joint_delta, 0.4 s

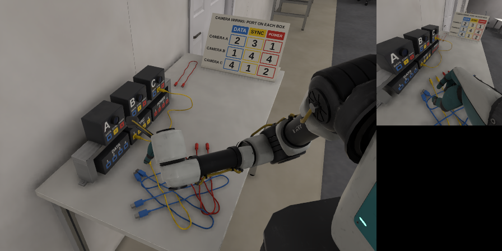R joints -14 35 118 -12 -105 138, 331 -495 135, 44 -24 -86, -51 -86 -2, 11, tips 15 28 125, 15 65 126, 6 43 74, -10 40 66, -21 39 60. Torso joints 452. Base. Camera 335 115 722, -15 -77 -62, -98 19 1

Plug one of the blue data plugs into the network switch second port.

R535425432408478551501t500500500i500501500m500500500r500500500l500500500 B500500500
